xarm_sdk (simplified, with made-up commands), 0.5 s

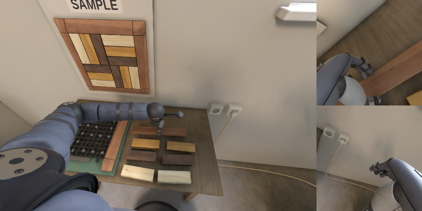R 382 -360 385, 0 0 -100, 100 0 0, 96, tips 15 -12 123, 21 106 124, 4 106 125, -13 107 122, -28 104 102. L 477 183 50, -23 -8 -97, -91 -34 25, 45, tips 15 -17 124, 24 -76 126, 6 -76 126, -10 -40 60, -21 -39 54. Base. Head 24 47. Camera 124 32 654, 62 28 -73, 41 -91 0
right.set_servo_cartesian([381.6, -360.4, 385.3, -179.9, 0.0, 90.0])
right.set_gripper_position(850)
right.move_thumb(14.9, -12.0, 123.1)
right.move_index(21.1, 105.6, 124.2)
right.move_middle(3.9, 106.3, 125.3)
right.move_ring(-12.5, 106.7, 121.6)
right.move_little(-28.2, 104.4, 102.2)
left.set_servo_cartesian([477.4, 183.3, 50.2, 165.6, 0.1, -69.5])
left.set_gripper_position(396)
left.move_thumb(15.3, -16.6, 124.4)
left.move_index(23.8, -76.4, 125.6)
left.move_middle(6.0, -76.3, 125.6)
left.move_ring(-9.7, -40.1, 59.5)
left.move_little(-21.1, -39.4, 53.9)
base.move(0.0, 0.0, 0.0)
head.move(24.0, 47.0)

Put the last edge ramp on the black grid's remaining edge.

right.set_servo_cartesian([380.6, -360.1, 385.6, -180.0, 0.0, 90.0])
left.set_servo_cartesian([443.8, 216.7, 69.3, 165.6, 0.2, -89.2])
left.set_gripper_position(267)
left.move_thumb(17.2, -45.6, 117.4)
left.move_index(22.6, -62.0, 123.1)
left.move_middle(5.5, -61.1, 121.1)
left.move_ring(-9.7, -41.2, 57.4)
left.move_little(-21.1, -40.4, 51.6)
